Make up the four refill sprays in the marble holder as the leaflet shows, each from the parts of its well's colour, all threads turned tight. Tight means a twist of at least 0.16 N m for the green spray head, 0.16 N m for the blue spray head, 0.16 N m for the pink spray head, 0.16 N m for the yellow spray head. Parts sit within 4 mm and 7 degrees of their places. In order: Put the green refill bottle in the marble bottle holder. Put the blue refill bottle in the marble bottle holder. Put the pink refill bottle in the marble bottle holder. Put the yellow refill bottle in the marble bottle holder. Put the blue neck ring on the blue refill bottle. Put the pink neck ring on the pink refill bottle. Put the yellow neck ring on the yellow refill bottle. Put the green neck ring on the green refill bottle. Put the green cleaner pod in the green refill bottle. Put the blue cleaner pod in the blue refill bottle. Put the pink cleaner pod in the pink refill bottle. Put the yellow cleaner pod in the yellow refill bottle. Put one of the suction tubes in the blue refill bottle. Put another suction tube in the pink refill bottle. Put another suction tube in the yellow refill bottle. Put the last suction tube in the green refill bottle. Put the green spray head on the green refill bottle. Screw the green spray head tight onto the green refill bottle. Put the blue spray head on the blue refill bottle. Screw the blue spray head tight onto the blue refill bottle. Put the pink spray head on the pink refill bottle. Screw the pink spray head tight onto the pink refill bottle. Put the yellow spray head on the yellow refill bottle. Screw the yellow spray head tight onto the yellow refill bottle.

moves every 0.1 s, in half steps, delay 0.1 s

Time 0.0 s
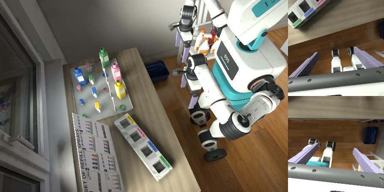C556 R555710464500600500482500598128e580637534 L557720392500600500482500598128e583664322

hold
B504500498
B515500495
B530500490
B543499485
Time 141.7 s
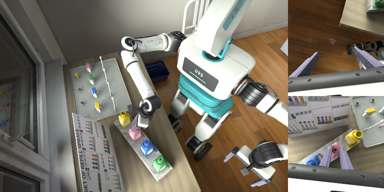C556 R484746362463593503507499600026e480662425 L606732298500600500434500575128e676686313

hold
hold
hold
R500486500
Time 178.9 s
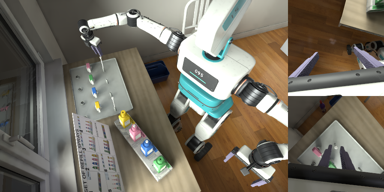C556 R420745502512598517583499444030e484679510 L606732298500600500434500575128e676686313

R499500498501500502500
R499500498
hold
R500510500
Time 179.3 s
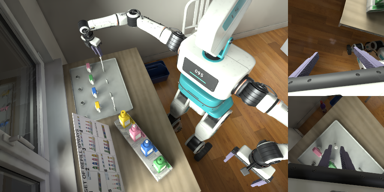C556 R420745502512598517583500444030e485679510 L606732298500600500434500575128e676686313

R500528497
R502538499
R499532498500498500500
R500518500
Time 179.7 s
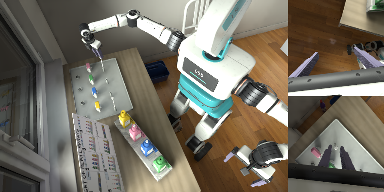C556 R420751502512598517583500444030e484680510 L606732298500600500434500575128e676686313

R500506500
hold
hold
R500500500500500500470
hold
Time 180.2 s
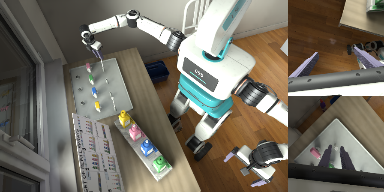C556 R420753502511598518583500444030e484681510 L606732298500600500434500575128e676686313

hold
hold
hold
hold
R500496500
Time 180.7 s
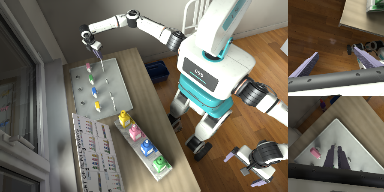C556 R420753502511598518583500444013e484681510 L606732298500600500434500575128e676686313

R500476500
R500452500
R502436499
R500432497
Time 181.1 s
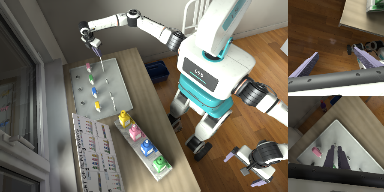C556 R420746502511598517583500444013e485680510 L606732298500600500434500575128e676686313

R499428493
R499426483
R496430464
R494436443
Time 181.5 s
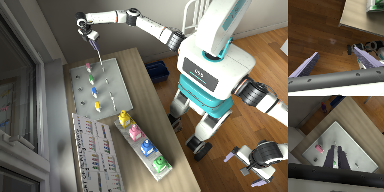C556 R419730499511598517583500444013e484677508 L606732298500600500434500575128e676686313

R493450423
R492464408
R491474398
R494478393
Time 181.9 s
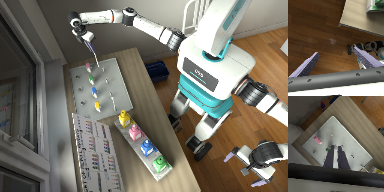C556 R418719481512598518583500444013e479670499 L606732298500600500434500575128e676686313

R500480393
R507480396
R514478395
R520478395
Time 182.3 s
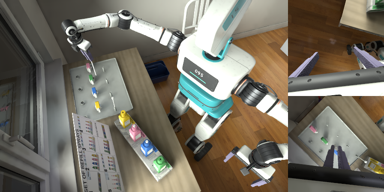C556 R418715458511598518583501444013e474665485 L606732298500600500434500575128e676686313

R527478397
R532478401e498476444
R539478403e504468448
R546476405e506470451
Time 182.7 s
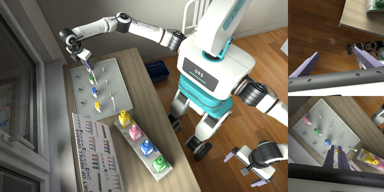C556 R424710435511598518583501444013e472661472 L606732298500600500434500575128e676686313

R551476408e506476454
R557478412e506478454
R563478416e512472459
R569478420499500498500e515472462
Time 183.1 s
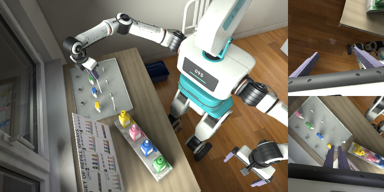C556 R436705415511598518583501444013e474655461 L606732298500600500434500575128e676686313

R574478423e515476464
R578480428
R582480432
R584480435
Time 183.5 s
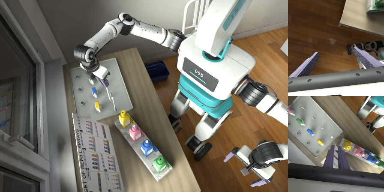C556 R455700396511598518583500444013e478648451 L606732298500600500434500575128e676686313

R581488438
R573498444
R544518466
R514532489
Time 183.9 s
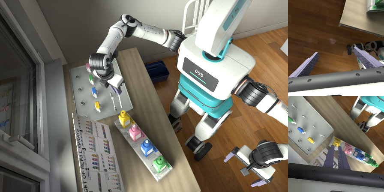C556 R469698385511598518583501445013e480646445 L606732298500600500434500575128e676686313

R500526500
R498508501499502498500
hold
hold
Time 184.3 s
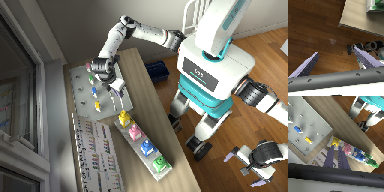C556 R470703385512598517583499444013e479648445 L606732298500600500434500575128e676686313

R495512497
R491524492
R495520494501498502500
R497512497
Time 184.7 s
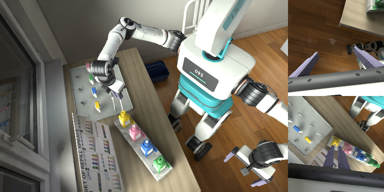C556 R468706384512598518583500444013e479649444 L606732298500600500434500575128e676686313

R500512500e500498500
R500516500e500500503
R500512500
hold
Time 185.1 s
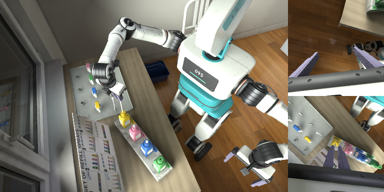C556 R468709383512598518583500444013e478649444 L606732298500600500434500575128e676686313

hold
hold
R500524500
R500550500
R500570500
